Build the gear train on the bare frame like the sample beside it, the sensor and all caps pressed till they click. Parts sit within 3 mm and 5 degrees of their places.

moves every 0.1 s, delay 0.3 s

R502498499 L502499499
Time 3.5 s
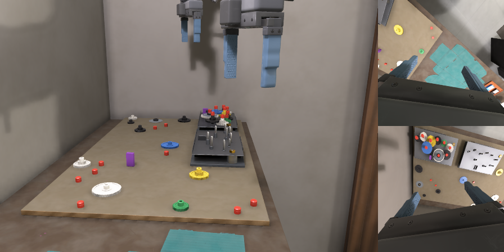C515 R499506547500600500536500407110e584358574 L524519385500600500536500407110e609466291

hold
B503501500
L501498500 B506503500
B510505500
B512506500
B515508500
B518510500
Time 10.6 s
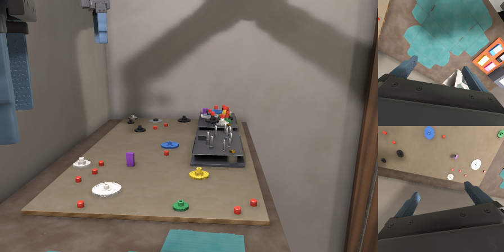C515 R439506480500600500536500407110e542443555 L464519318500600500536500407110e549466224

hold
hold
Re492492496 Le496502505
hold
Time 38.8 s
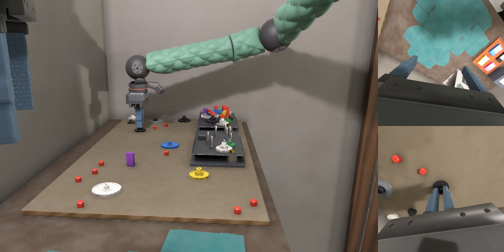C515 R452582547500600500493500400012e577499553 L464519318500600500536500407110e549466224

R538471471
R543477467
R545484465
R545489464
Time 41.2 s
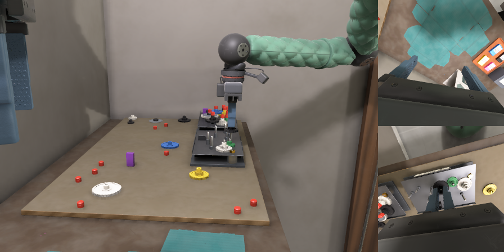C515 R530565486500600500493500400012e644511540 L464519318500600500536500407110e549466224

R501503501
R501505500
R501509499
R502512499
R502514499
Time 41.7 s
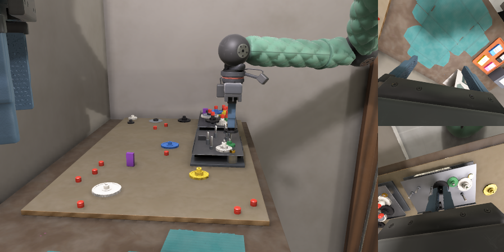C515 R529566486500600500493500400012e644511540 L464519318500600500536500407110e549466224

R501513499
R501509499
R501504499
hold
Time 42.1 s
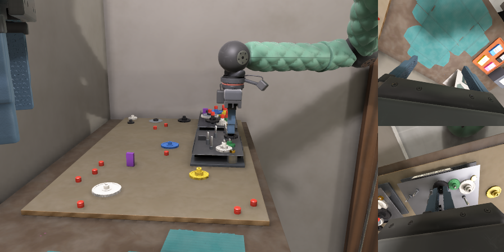C515 R530571486500600500493500400012e645513539 L464519318500600500536500407110e549466224

hold
hold
R501499499500500500510
R501499499500500500509
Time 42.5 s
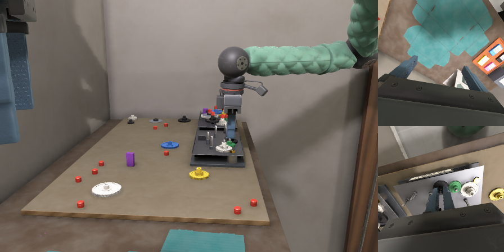C515 R530574486500600500493500400012e645513539 L464519318500600500536500407110e549466224

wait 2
R501494500
R501486501
R499475506
R496465516
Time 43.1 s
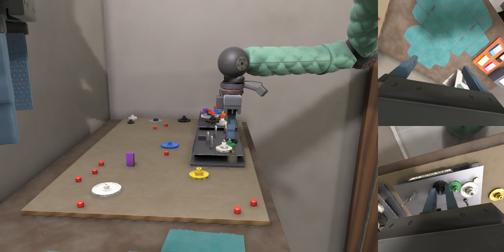C515 R529574486500600500493500400021e644513539 L464519318500600500536500407110e549466224

R491463528
R487470540
R483482548
R482491552e491504501
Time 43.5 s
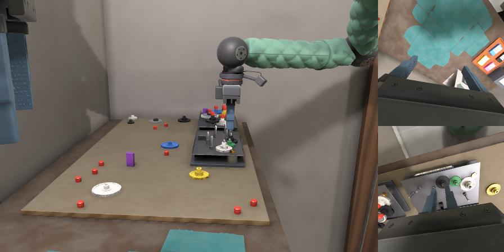C515 R528563491500600500493500400021e644509542 L464519318500600500536500407110e549466224

R481497553e490516494
R482502552e488513497
R482504551501500500511e484501506
R482505552e482495510
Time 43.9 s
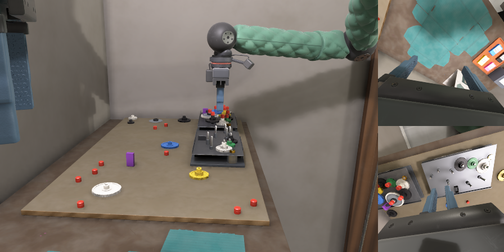C515 R520557511500600499493499400021e643510542 L464519318500600500536500407110e549466224

R481506553e481495510
R482506551e480495510
R482506552e478495511
R482506551e477495510
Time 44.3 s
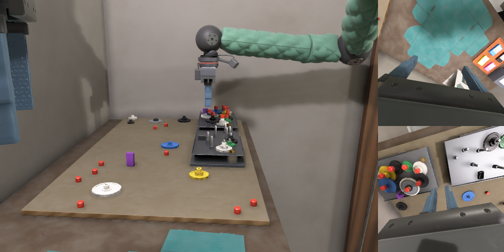C515 R512559532500600499493499400031e637509544 L464519318500600500536500407110e549466224

R482506552e474494511
R482507551e473494510
R482508551e471495510
R483509549e470495509
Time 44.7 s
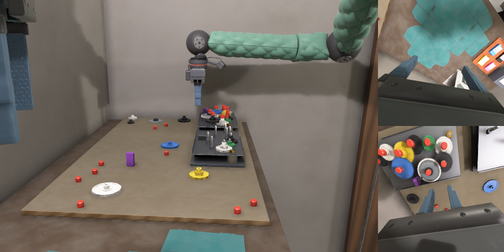C515 R504562554500600499493499400032e629507548 L464519318500600500536500407110e549466224

R485511544e471496508
R487512536e474497506
R492512524e481499503
R496510512e486500502
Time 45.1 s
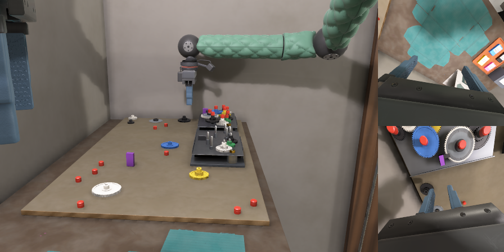C515 R496566575500600499493499400032e619505551 L464519318500600500536500407110e549466224

R500506505
R501502501
hold
hold
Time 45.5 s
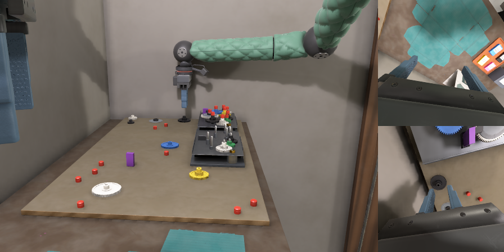C515 R492572584500600500493500400032e615505552 L464519318500600500536500407110e549466224

R502499499
hold
R501500499
R501506501
R501513503
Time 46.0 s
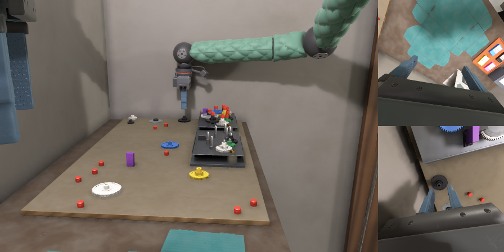C515 R492572584500600500493500400032e615505552 L464519318500600500536500407110e549466224

R501518503
R500518502
R501514501
R501508500
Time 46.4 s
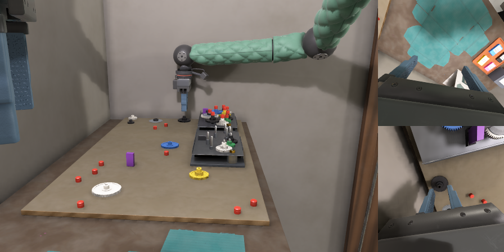C515 R492577585500600500493500400032e614506551 L464519318500600500536500407110e549466224

R502503499
hold
hold
R501498500500500501468
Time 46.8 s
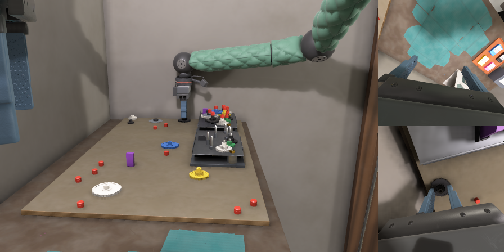C515 R492582585500600500493500400032e613508550 L464519318500600500536500407110e549466224

hold
hold
hold
R501498499
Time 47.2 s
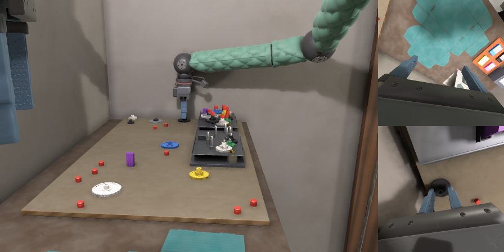C515 R492583585499600500493500400019e613508550 L464519318500600500536500407110e549466224

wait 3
R501490499
R502480497
R503467488
R506458478
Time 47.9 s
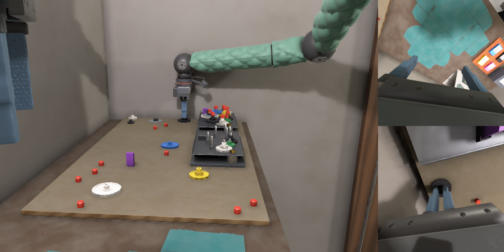C515 R492582585499600500493500400011e613508550 L464519318500600500536500407110e549466224

R508460465
R510467455e511496500
R510478449
R511484446
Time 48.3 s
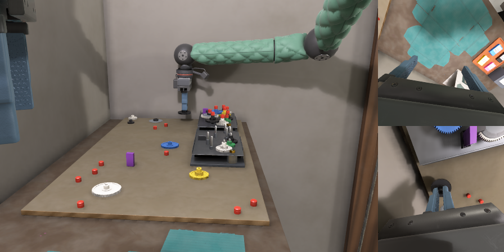C515 R493569579499600500493500400011e619505551 L464519318500600500536500407110e549466224

R511490445
R512493443
R512496442
R512497442e502505496
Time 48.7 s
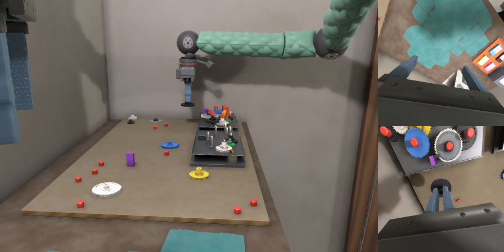C515 R497560558499600501493501400011e625507549 L464519318500600500536500407110e549466224

R511497443
R511497443
R512497443
R512496444
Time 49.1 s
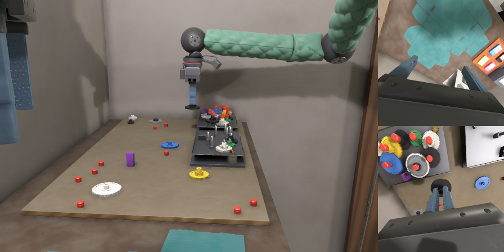C515 R502559535499600501493501400011e629509546 L464519318500600500536500407110e549466224

R512496444
R512497443
R512498443
R511499444e481509499
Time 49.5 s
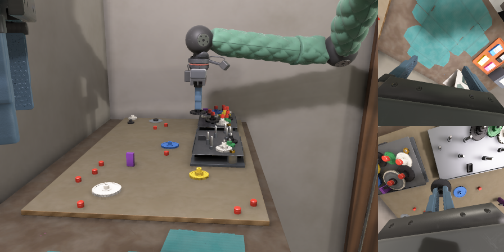C515 R507558512499600501493501400011e629513544 L464519318500600500536500407110e549466224

R511500447
R511502450
R509504459
R507507468
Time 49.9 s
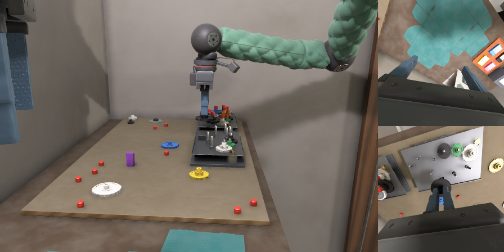C515 R511558489499600501493501400011e624517543 L464519318500600500536500407110e549466224

R505508480
R503507490
R501504497
hold
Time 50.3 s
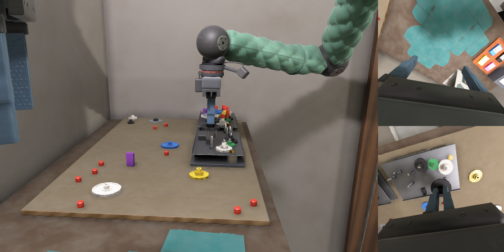C515 R515561473499600500493500400011e620521541 L464519318500600500536500407110e549466224

hold
hold
R502499500
R502501500
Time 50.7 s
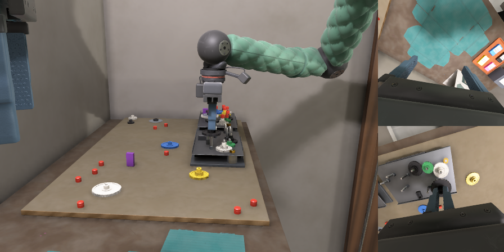C515 R515563472499600500493500400011e620521541 L464519318500600500536500407110e549466224

R502504500
R501506500
R501509500
R501512499
R501513499
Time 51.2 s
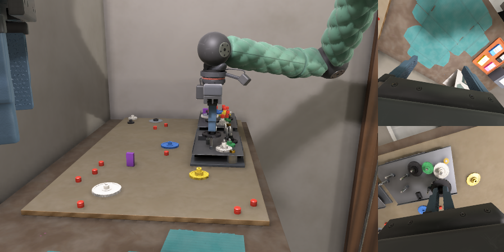C515 R515565472499600500493500400011e621521540 L464519318500600500536500407110e549466224

R501513499
R501509499
R501504500
hold
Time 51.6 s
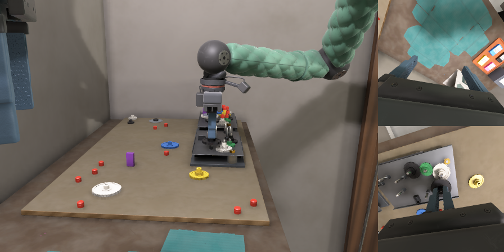C515 R515571472499600500493500400011e622522540 L464519318500600500536500407110e549466224

hold
R501499499
hold
R501499499500500500510
hold
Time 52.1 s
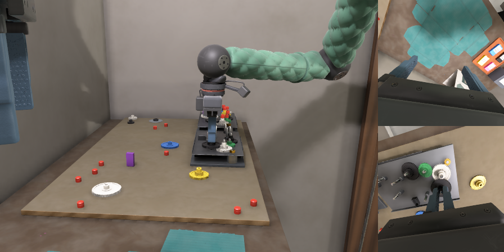C515 R515572472499600500493500400011e622523539 L464519318500600500536500407110e549466224

hold
hold
R502495500
R502488500
R500478496
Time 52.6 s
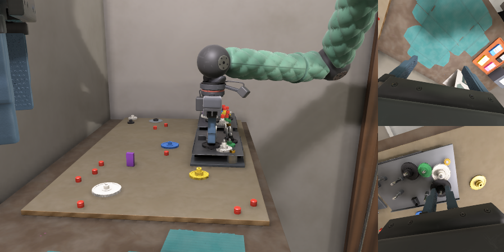C515 R515572472499600500493500400021e622523539 L464519318500600500536500407110e549466224

R497469489
R493474477500500500511e460493511
R488492464e445491514
R486509457e443503503
